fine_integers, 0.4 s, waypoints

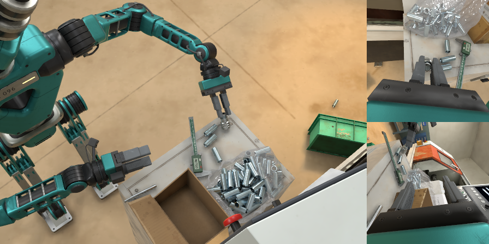R 414 206 147, 30 96 -1, 0 1 100, 66. L 409 520 61, 82 -23 -53, -27 -96 0, 18. Camera 832 -23 1245, -35 31 -88, 61 79 3
41407,20592,14689,3074,20655,20516,6590,40938,51980,6103,26126,-3674,14501,1752

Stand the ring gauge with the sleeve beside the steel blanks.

41402,20548,14697,3173,20699,20553,6590,42537,51503,6120,28159,-4074,10735,0
